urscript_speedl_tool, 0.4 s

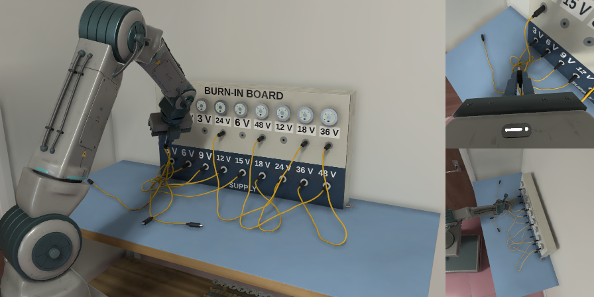R -174 364 1259, -27 77 58, 91 1 41, 11. Base. Camera 545, -1 29 96, 100 2 0

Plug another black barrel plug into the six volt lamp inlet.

speedl(in_tool([-0.032, 0.195, -0.122, -0.69, 0.01, 0.83]), a=5)
rq_move(254)
set_base([0.000, 0.000, 0.000])
